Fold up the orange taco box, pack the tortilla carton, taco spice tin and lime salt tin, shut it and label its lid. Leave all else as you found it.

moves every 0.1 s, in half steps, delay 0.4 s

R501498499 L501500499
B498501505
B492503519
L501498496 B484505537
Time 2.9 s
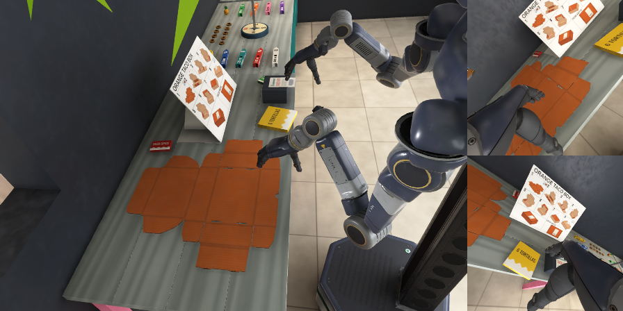C546 R542672508500600500410500544096t515488623i521606624m504606625r487607622l472604602e623673503 L512693422500600500590500456096t515512623i521394624m504394625r487393622l472396602e562697363

B477507551
B473508559
B472508561
B475507557
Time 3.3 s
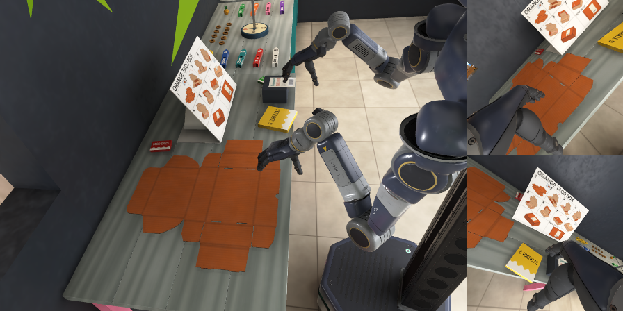C546 R538672504500600499409501541096t515488623i521606624m504606625r487607622l472604602e621673503 L512693417500600499591500459096t515512623i521394624m504394625r487393622l472396602e564697360

R499502501 B480506547
B486505532
B494502514
hold
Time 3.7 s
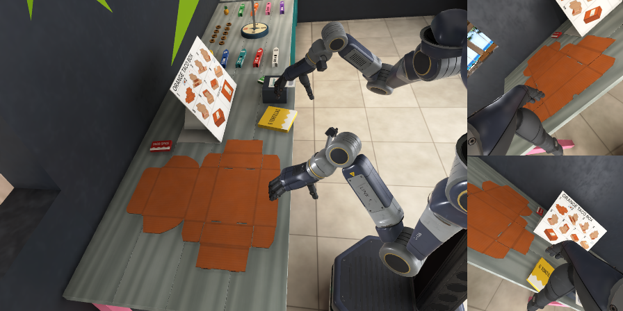C546 R530672479500600500403500523096t515488623i521606624m504606625r487607622l472604602e610673494 L519693389500600500597500477096t515512623i521394624m504394625r487393622l472396602e579697344

hold
hold
hold
hold
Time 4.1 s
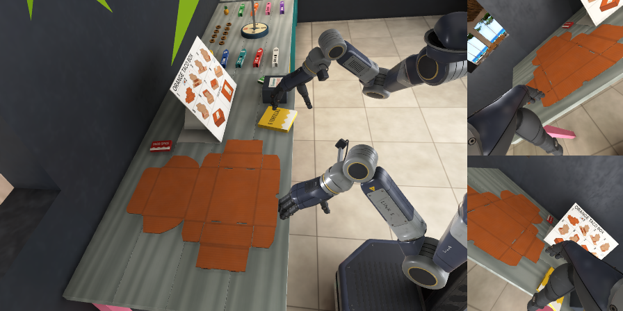C546 R526672468500600500401500515096t515488623i521606624m504606625r487607622l472604602e604673489 L523693378500600500599500484096t515512623i521394624m504394625r487393622l472396602e588697336

hold
hold
hold
R466524501497500500500 L456512492504500498500
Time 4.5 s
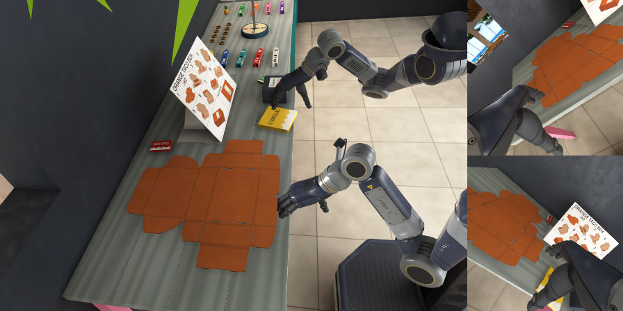C546 R526672469500600500401500516096t515488623i521606624m504606625r487607622l472604602e605673489 L523693379500600500599500484096t515512623i521394624m504394625r487393622l472396602e588697337

R429550505494500500500 L410524482506500497500
R415562506493502499500 L393530477507500495500
R415562506493502499500 L393530477508500497500
R420560507493500502500e467496491 L394528478508500500500
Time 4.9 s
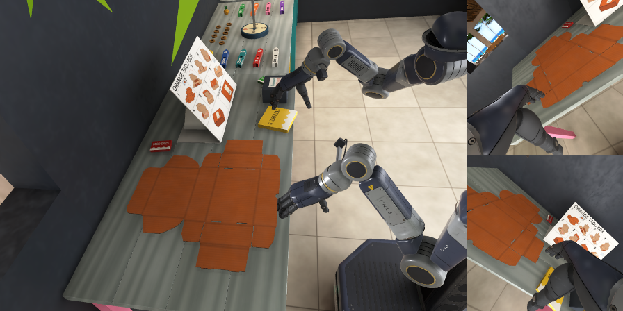C546 R525673470500600499401500516096t515488623i521606624m504606625r487607622l472604602e605673489 L521693379500600500599500484096t515512623i521394624m504394625r487393622l472396602e588697337

R420558507493500502500 L397528478508500500500
R420558507493502502500 L397528478507500498500
R418560506493502502500 L394528478507500498500
R417560507493502502500 L393528480508500500500
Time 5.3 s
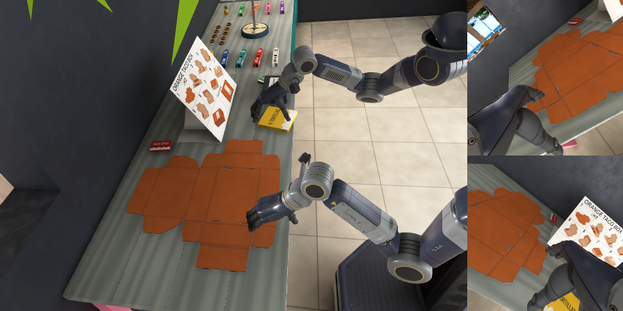C546 R506687471502600493401503516096t515488623i521606624m504606625r487607622l472604602e598674486 L498700375504600505599497484096t515512623i521394624m504394625r487393622l472396602e579694339

R418558509493502502500 L394528478508498500500
R420558507493500502500 L394528478507498498500
R424554508496500502500 L402528480507500498500
R453544503497502503500 L441528487506500500500
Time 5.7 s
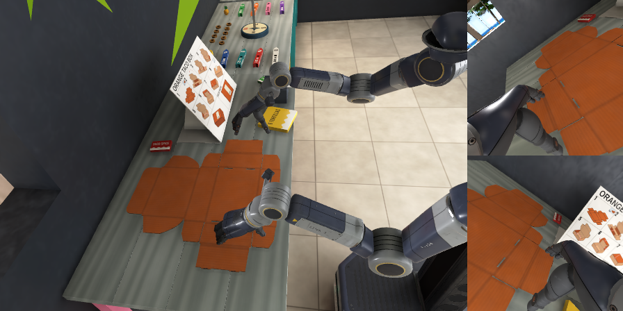C546 R488700472503599487401505516096t515488623i521606624m504606625r487607622l472604602e589672483 L475707371506599510598496483096t515512623i521394624m504394625r487393622l472396602e566689340

R486532501 L484528494
R503528500e497502494 L503526497
R503524500 L504524498
R501514501 L503518500
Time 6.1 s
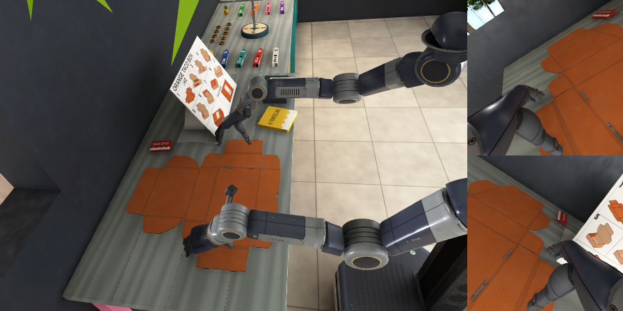C546 R471713474504598482402506516096t515488623i521606624m504606625r487607622l472604602e575667477 L453713367509598516598494483096t515512623i521394624m504394625r487393622l472396602e550677340

R500504497500500500500
R501502499
hold
R504502498 L504502498
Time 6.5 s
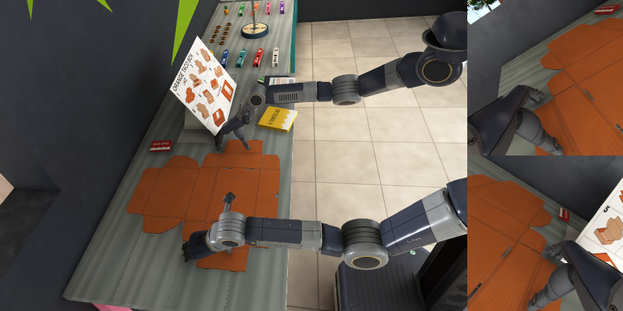C546 R470719474502598482402505517096t515488623i521606624m504606625r487607622l472604602e573667476 L452719367508598516598495483096t515512623i521394624m504394625r487393622l472396602e550676340

R520502496 L520504496
R537504493m500501500 L537504493m500499500
R550504487 L549504488
R557504479m500497501 L557504482
R564504472m500496501 L566504474m499503501
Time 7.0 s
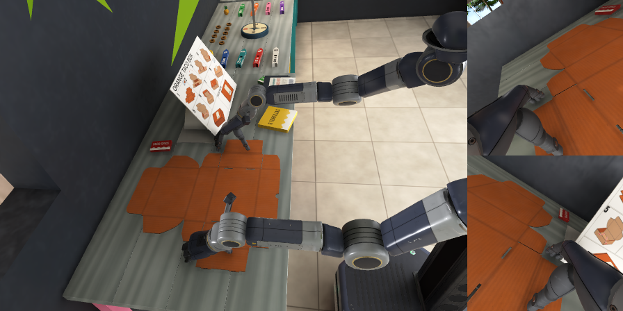C546 R470719474501598482402504517096t515488623i521606624m504606625r487607622l472604602e574667475 L452719367507598516598495483096t515512623i521394624m504394625r487393622l472396602e550677340

R570504466e555536499 L570504466m499504501
R574504462m500495501 L572504463
R575504460498498496500m500495502 L574504462m499505502
R572504461m500494502 L575504463
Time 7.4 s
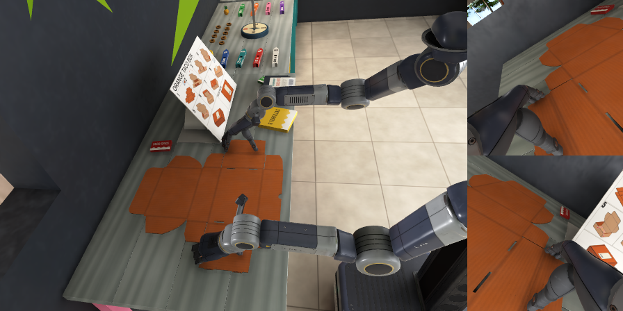C546 R479720472501598482402504517096t515488623i521606624m504609624r487607621l472604602e583674477 L461719365507598516599496483096t515512623i521394624m504391625r488393621l472396602e559684338

R569504463r500499500 L572506463m500505501
R561506469 L563506471
R550506478m500495501 L553506478m500506501
R541506486 L542506487
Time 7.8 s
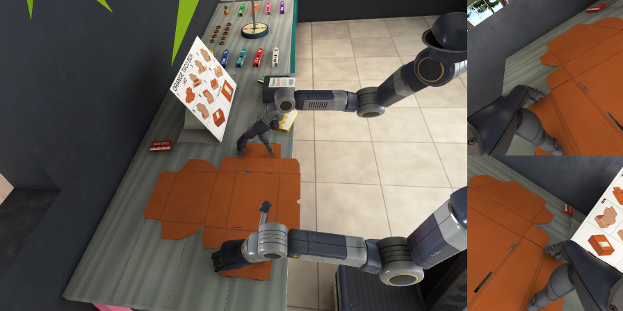C546 R494719464500598483401503517096t515488623i521606624m504608625r487607621l472604602e597683475 L476719357506598516599496483096t515512623i521394624m504392625r488393621l472396602e572692335

R531502490e518504492 L531500493
R513480495m499494501 L514480497
R499454499 L497454500500500497500
R494422500m500501499 L493424502m500499500
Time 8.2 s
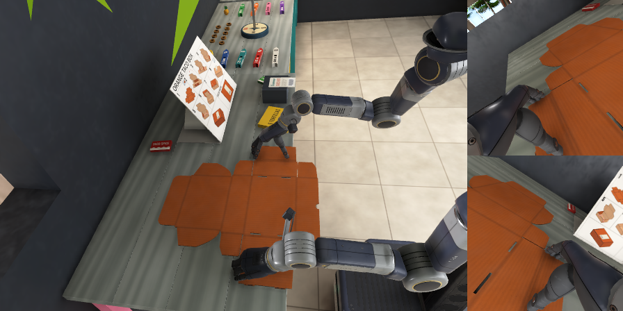C546 R507719458500598483401503517096t515488623i521606624m504607625r488606621l472604602e608690468 L489719351506598516599497483096t515512623i521394624m504393625r488393622l472396602e584696333

R499402501m500504499 L499402501m500497499
R501394499e458460548 L501394499m500496499
R501392499e454454550 L501392499
R501392499m500501500e451450544 L501392499
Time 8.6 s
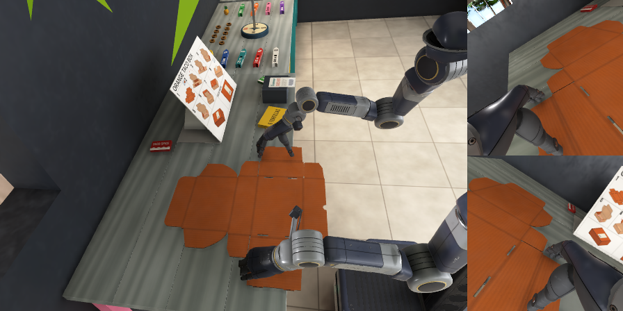C546 R510715457502598482401505516096t515488623i521606624m504602626r488606621l472604602e608689468 L492715350507598516599495483096t515512623i521394624m504398626r488393622l472396602e584696333

R501400499e452450537 L501400499
R501440499e471468522 L501440499
R501480499 L503480500
hold
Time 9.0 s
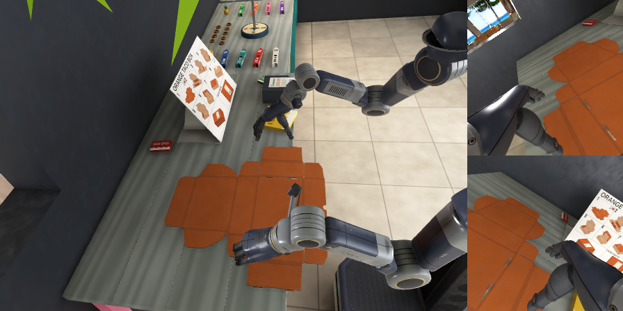C546 R510692458502598482401505516096t515488623i521606624m504606625r488606621l472604602e599681478 L492692350507598516599495484096t515512623i521394624m504394625r488393622l472396602e571692334

hold
B499500499
B494500490
B486501474
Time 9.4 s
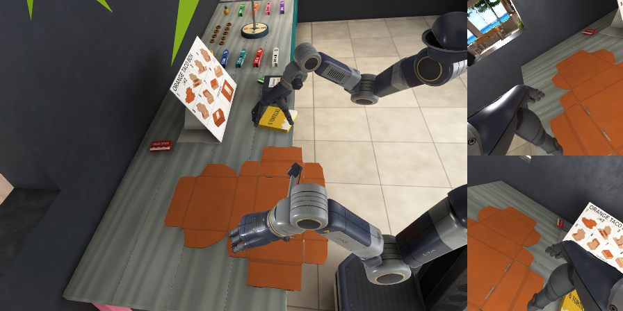C546 R509678457502598482401505516096t515488623i521606624m504606625r488606621l472604602e593674484 L492678350508598516599495484096t515512623i521394624m504394625r488393622l472396602e561686335

B476502457
B469503446
B466503441
B467503442
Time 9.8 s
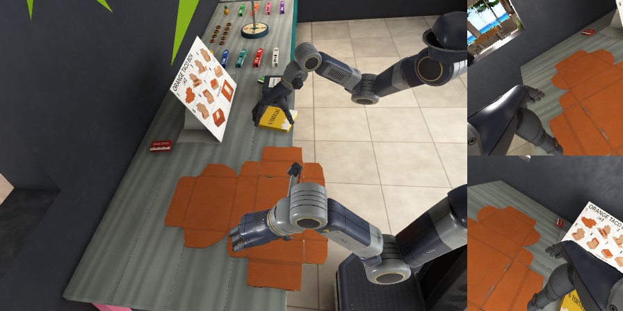C546 R511679459503598482402506517096t515488623i521606624m504606625r488606621l472604602e595674484 L492679352508598516598495482096t515512623i521394624m504394625r488393622l472396602e562686335

B472502449
B480501463
R496502499 B490501481
hold
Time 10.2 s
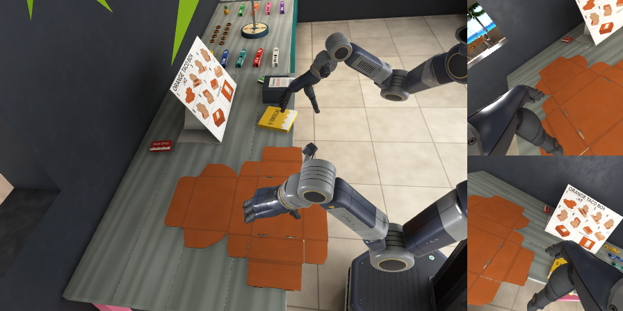C546 R538678473499598482406505532096t515488623i521606624m504606625r488606621l472604602e624674484 L503678370510598515594495467096t515512623i521394624m504394625r488393622l472396602e568686343

hold
hold
hold
hold
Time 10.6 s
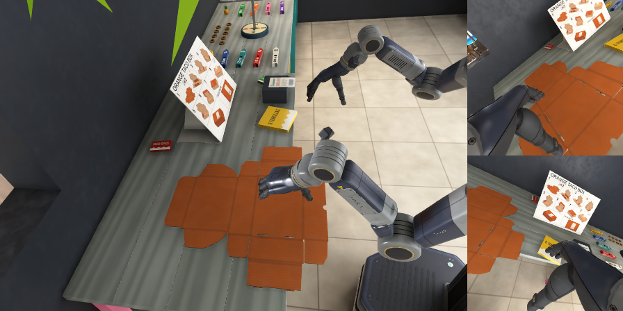C546 R559678481497598482410505543096t515488623i521606624m504606625r488606621l472604602e645674482 L512678383512598513590495456096t515512623i521394624m504394625r488393622l472396602e573686348

hold
hold
hold
hold
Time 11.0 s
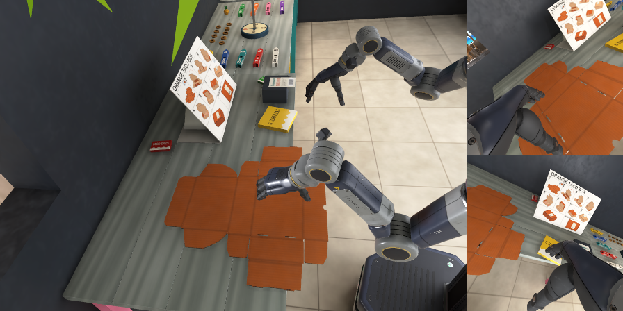C546 R557679480497598482410506543096t515488623i521606624m504606625r488606621l472604602e645674482 L510678383512598513590495457096t515512623i521394624m504394625r488393622l472396602e573686348

hold
R503502497 L503502497
R501514499e499514501 L501514499e500514500
R501528499e499530501 L501530499e497530500
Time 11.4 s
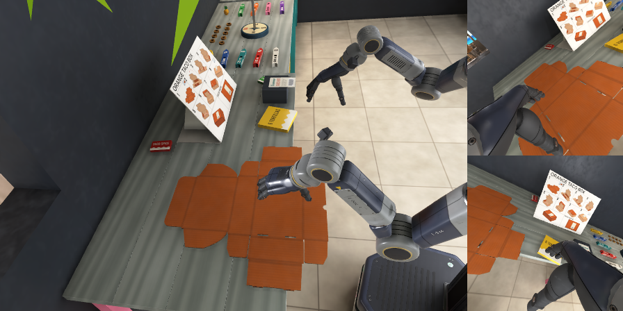C546 R558678480497598482410505543096t515488623i521606624m504606625r488606621l472604602e645674482 L511678383512598513590495457096t515512623i521394624m504394625r488393622l472396602e573686348

R501540499e499540499 L501542499e500540500
R501548499e501546496 L501548499e507544498
R501548499e501544496 L501548499e504544498
R501542499e500542500 L501540499e500540500
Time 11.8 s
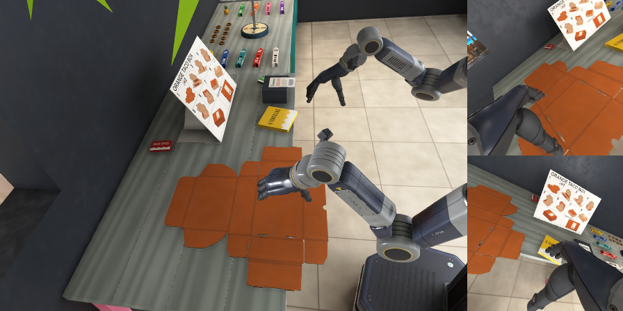C546 R558680480497598482410505543096t515488623i521606624m504606625r488606621l472604602e645675482 L511680383512598513590495457096t515512623i521394624m504394625r488393622l472396602e573688348

R501536499e499538501 L501536499e497538500
R501536499e499538501 L501534499e496538502
R501538499e499540501 L501536499e499538501
R503540497e499540499 L501540499e500540500
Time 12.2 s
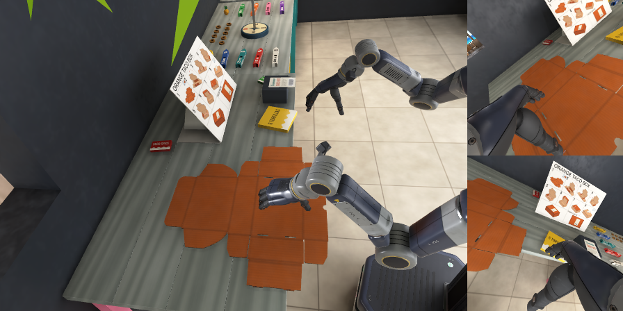C546 R558690480497598482410505543096t515488623i521606624m504606625r488606621l472604602e646685481 L511691383512598513590495457096t515512623i521394624m504394625r488393622l472396602e574697347

R503538497e497540500 L501540499e500540500
R501536499e497538503 L501536499e497538503
R501528499e495532506 L501528499e492534503
R501516499e495520506 L501516499e492522503
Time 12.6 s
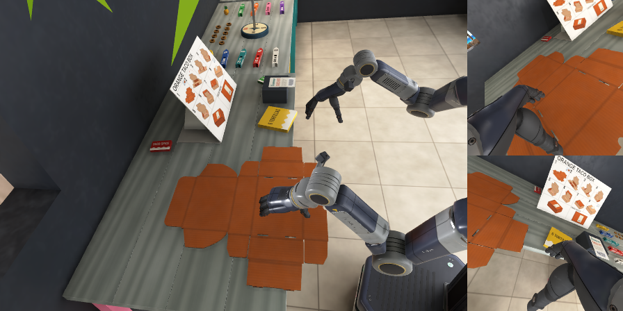C546 R558699480497598482410505543096t515488623i521606624m504606625r488606621l472604602e646694481 L511699383512598513590495457096t515512623i521394624m504394625r488393622l472396602e574706348

hold
hold
R501498499
hold
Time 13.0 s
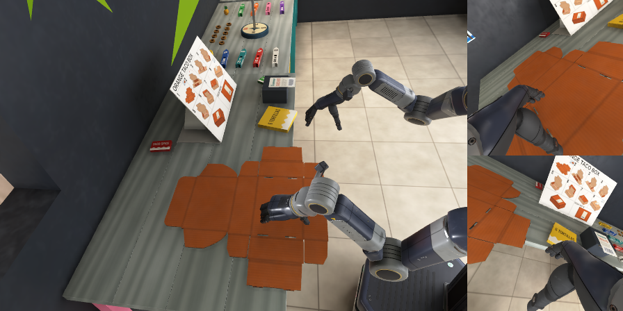C546 R558707480497598482410505543096t515488623i521606624m504606625r488606621l472604602e645703482 L511707383512598513590495457096t515512623i521394624m504394625r488393622l472396602e574715348

hold
hold
Ri501500500m501500500r500492501l500499501
Ri502500500r500467497l502480507
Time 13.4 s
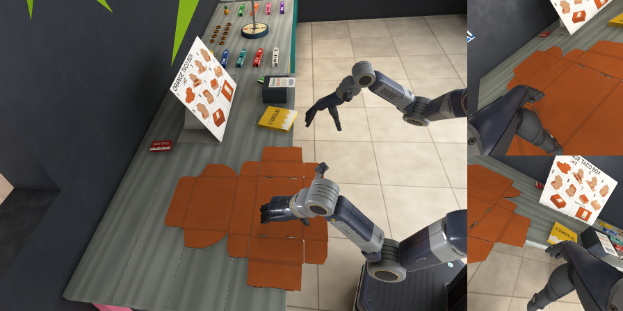C546 R558708480497598482410505543096t515488623i521606624m504606625r488606621l472604602e645703482 L511708383512598513590495457096t515512623i521394624m504394625r488393622l472396602e573716348

Ri502500500m502500500r501440474l505448498
Rr502446449l507438471
Rr500471454l505460452
Rr501495472l502487464
Rl500500485
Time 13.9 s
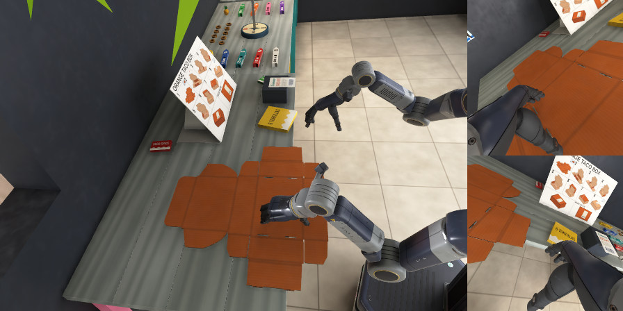C546 R558708480497598482410505543096t515488623i523605624m504606625r488582621l473591608e645703482 L511708383512598513590495457096t515512623i521394624m504394625r488393622l472396602e573716348

Rl500501496
Rr500500498l500501497 L500498500
L494498500504496496500
L485496502510492490500e483492492
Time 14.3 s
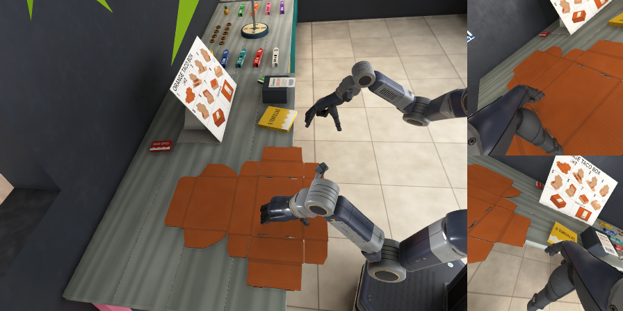C546 R558708480497598482410505543096t515488623i523606624m506606625r490540569l479538564e645703482 L511708383512598513590495457096t515512623i521394624m504394625r488393622l472396602e573716348

L473494502515486484500e470486483
L463492499519480477500e460478479
L456488495523474469500e452470472
L447484486526466464500e449464461
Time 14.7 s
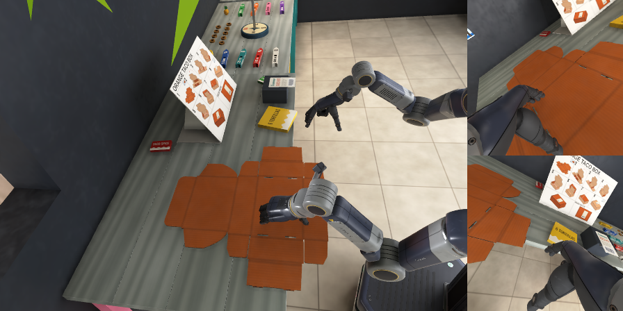C546 R558708480497598482410505543096t515488623i523606624m506606625r490540566l478539560e645703482 L510708383514598516591493458096t515512623i521394624m504394625r488393622l472396602e573716348

L441480472527460459500e447460451
L438478458527454457500e450456442
L436476443527450454500e454452435
L438474429526448451500e461450431
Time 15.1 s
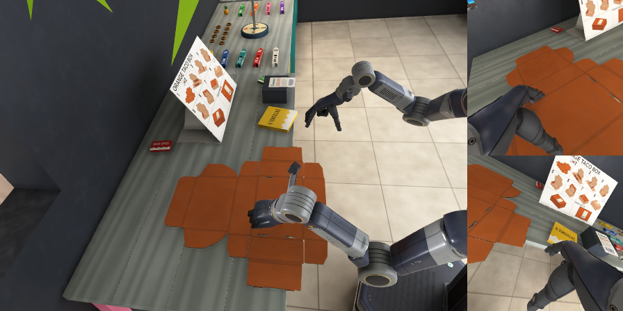C546 R558708480497598482410505543096t515488623i523606624m506606625r490540566l478539560e645704482 L501705383529589534594480472096t515512623i521394624m504394625r488393622l472396602e564711343

L445474419525446452500e469450428
L450476413522446455500e479452431
L457476414518452460500e486454438
L467478423517458467500e491462445
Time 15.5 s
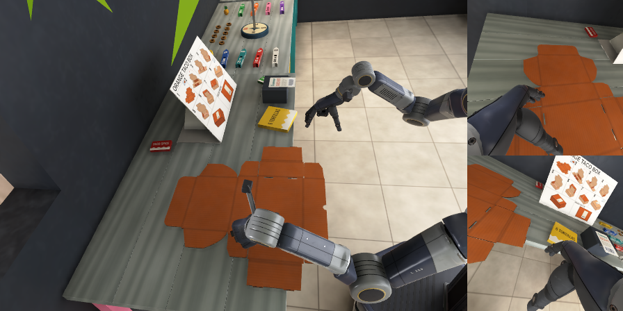C546 R558708480497598482410505543096t515488623i523606624m506606625r490540566l478539560e645704482 L487700374540566563587450498096t515512623i521394624m504394625r488393622l472396602e553701331

L476484437513466474500e496470458
L487490455508476483500e498480473
L494492478504488493500e501490487
L500496494
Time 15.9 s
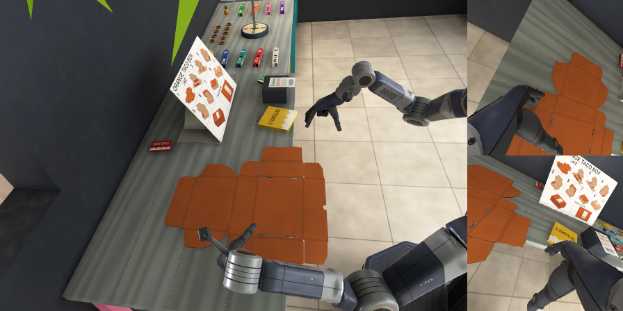C546 R558708480497598482410505543096t515488623i523606624m506606625r490540566l478539560e645703482 L476694356529542586562423517096t515512623i521394624m504394625r488393622l472396602e548690315

hold
hold
hold
hold
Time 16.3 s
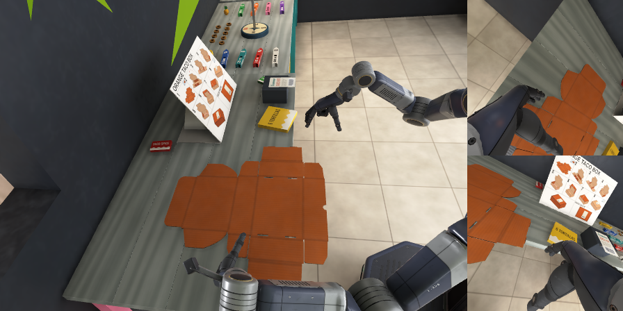C546 R558708480497598482410505543096t515488623i523606624m506606625r490540566l478539560e645703482 L473691348519534592550416521096t515512623i521394624m504394625r488393622l472396602e548686308

L503498500
hold
L504496501
hold
L503498500
hold
Re494504495
Re485514484
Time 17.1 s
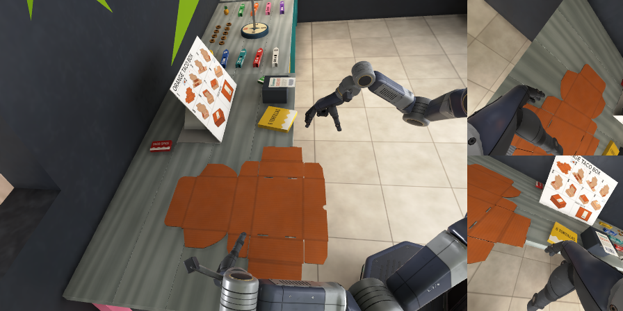C546 R558708480497598482410505543096t515488623i523606624m506606625r490540566l478539560e645704482 L473691348519534592550416521096t515512623i521394624m504394625r488393622l472396602e548686308

Re478522474
Re476524470
hold
Re493506490
L503498500
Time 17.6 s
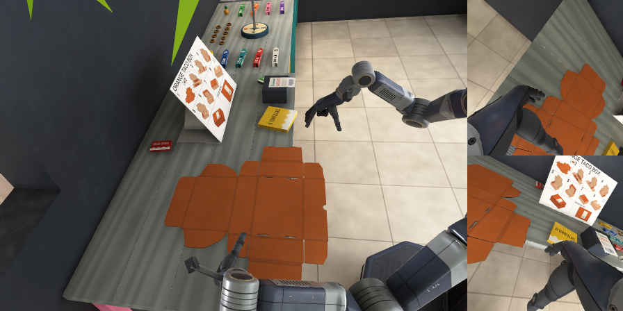C546 R558708480497598482410505543096t515488623i523606624m506606625r490540566l478539560e644705480 L473691348519534592550416521096t515512623i521394624m504394625r488393622l472396602e548686308

hold
hold
R474502457503496500500
R449506414506490500500 L503500503
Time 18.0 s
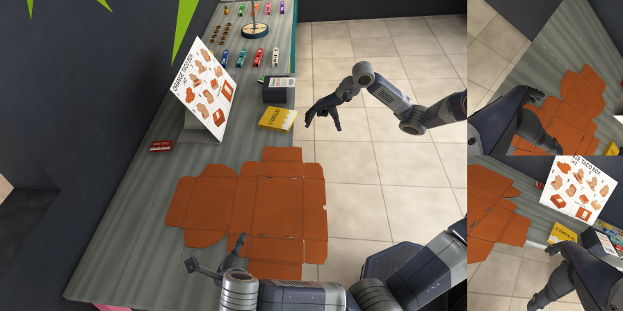C546 R558708480497598482410505543096t515488623i523606624m506606625r490540566l478539560e641708476 L473691348519534592550416521096t515512623i521394624m504394625r488393622l472396602e548686308

R438508399507488501500
R438508399507490501500
R440506400507490501500e440482488 L504500501
R441506402507490501500e437476485
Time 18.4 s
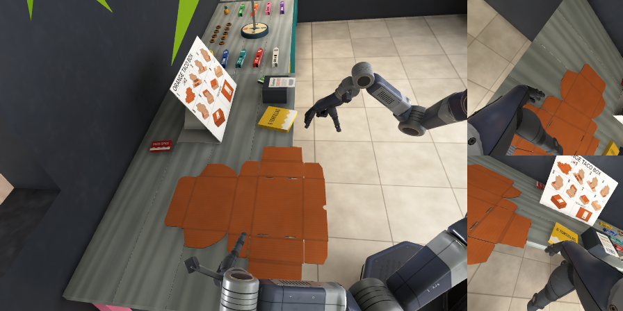C546 R555708477498598483409505542096t515488623i523606624m506606625r490540566l478539560e638708475 L473691348519534592550416521096t515512623i521394624m504394625r488393622l472396602e548686308

R441508402506488500500e434476477 L503500503
R441508402506488500500e434476468
R441506402507490501500e434474463 L503500503
R441506402506490503500e435470459
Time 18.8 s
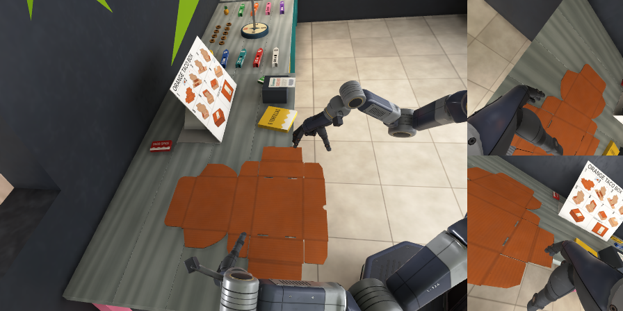C546 R541710454499599488406503534096t515488623i523606624m506606625r490540566l478539560e626706472 L473692349519534592550416521096t515512623i521394624m504394625r488393622l472396602e548686308

R443506403506490503500 L503500503
R443506406507490501500
R444510407507490501500 L503500503
R450514418506490503500
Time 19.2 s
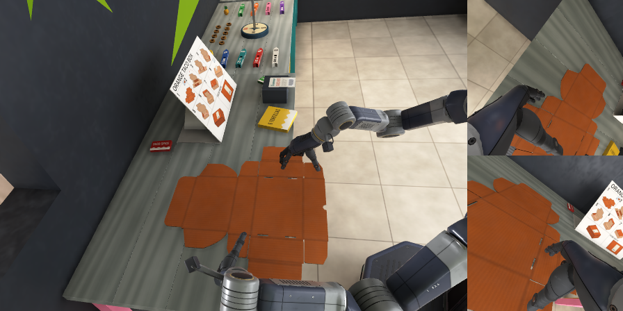C546 R528712432501600494404502526096t515488623i523606624m506606625r490540566l478539560e611700465 L473692349519534592550416521096t515512623i521394624m504394625r488393622l472396602e548686309

R471528452 L504498504
R492540485500498503500 L506500505
R504528501501500514500e519524512 L506512514
R507506504502500527500 L505526521
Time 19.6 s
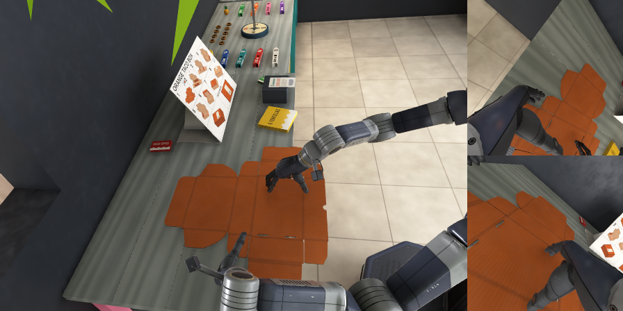C546 R514714411501600499402501519096t515488623i523606624m506606625r490540566l478539560e597692452 L473693349519534592550416521096t515512623i521394624m504394625r488393622l472396602e548687309

R511502502504500528500 L507532525
R511504502505500530500 L507532525
R510506501505500530500m501500500 L507532525
R510508501504500528500 L505530530
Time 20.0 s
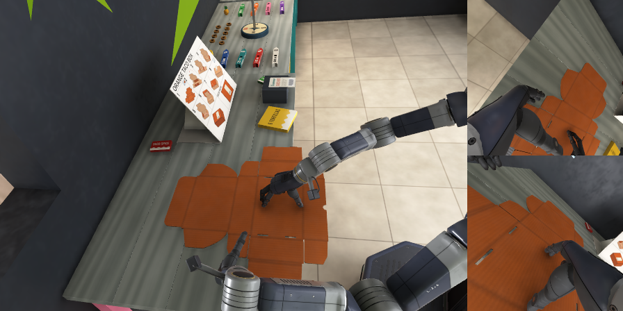C546 R510720404496600501401496516096t515487623i523606624m506606625r490540566l478539560e596694449 L474694351519534592550416521096t515512623i521394624m504394625r488393622l472396602e549688309

R507510501503500517500t500502501 L505520551500498497500
Rm501500500 L508504570500496497500
L519478559500494503500
L530452536502492504500
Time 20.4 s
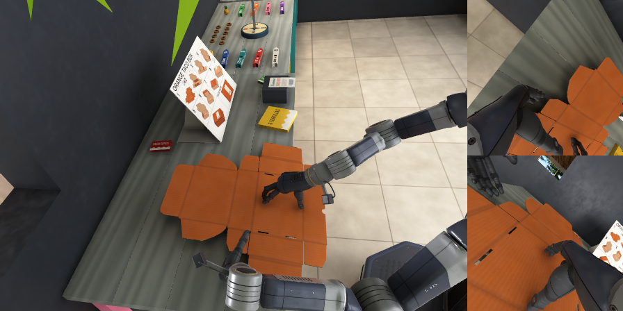C546 R511719404474596504405473515096t515486623i523606624m506606625r490540566l478539560e602700452 L475701356520534592550416520096t515512623i521394624m504394625r488393622l472396602e551693312

Rt501503501 L535436521503492506500e507506498
L535434524502492507500e504504498
L527450544502494507500e499504513
L517472567502496507500e498506526
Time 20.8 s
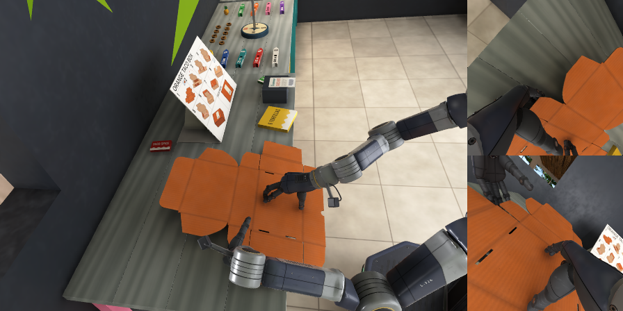C546 R511719404467594506407466515096t514487623i523606624m506607625r490540566l478539560e605703452 L477702368517534593549416522096t515512623i521394624m504394625r488393622l472396602e552697317

Rt502503501m501498501 L507502578503496506500i500502501e504512531
L500524571504498504500
L492526541504498504500
R502510504500500503500 L483514506506498503500
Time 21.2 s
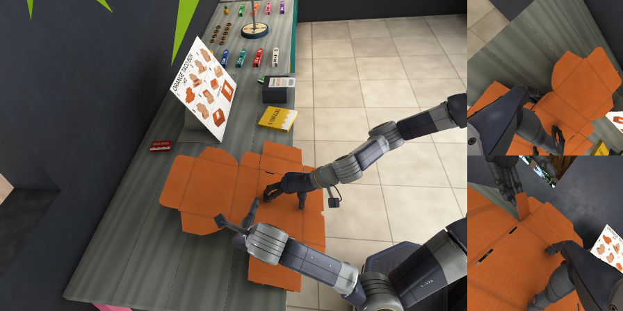C546 R512719403467594506407466515096t514487623i523606624m506607625r490540566l478539560e605703452 L483689375509533594552418524096t515512623i521393624m504394625r488393622l472395602e553698318

L475494468507498501500
Rt502504501 L469478439
L469472428504500501500
Rm500499500 L468474429507500501500i500499500
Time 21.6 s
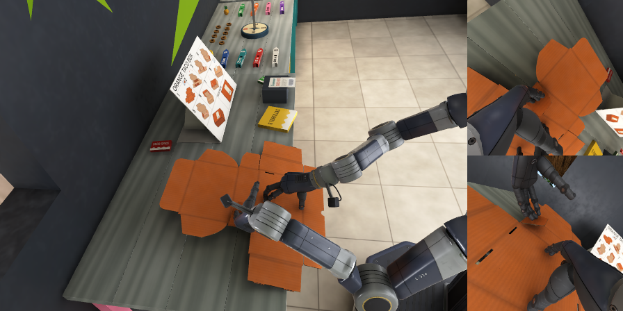C546 R511719404467594505407467515096t515487623i523606624m507607625r490540566l478539560e605702452 L483692389506532595554419524096t515512623i521395624m504393625r487394622l472395602e554701324

L460490441507500501500
L450510457506500500500
L439528471506500500500
Rt503505501 L433540481506498503500
